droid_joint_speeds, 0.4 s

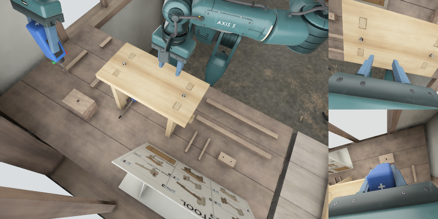R joints 114 27 -118 58 110 -74 27, 650 -246 362, 27 0 -96, -2 -100 0, 42. L joints 92 19 -87 88 91 -93 69, 473 35 271, 0 0 -100, -1 -100 0, 50. Torso joints 478. Base. Camera 835 196 750, -42 -19 -89, -51 86 6

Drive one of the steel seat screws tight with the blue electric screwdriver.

[0.46, 0.26, 0.00, 0.98, -0.03, -0.10, 0.65, 0.71, 0.00, 0.72, 0.00, 0.53, 0.03, 0.00, -0.19, 0.54, 0.000, 0.000, 0.000, 0.000]
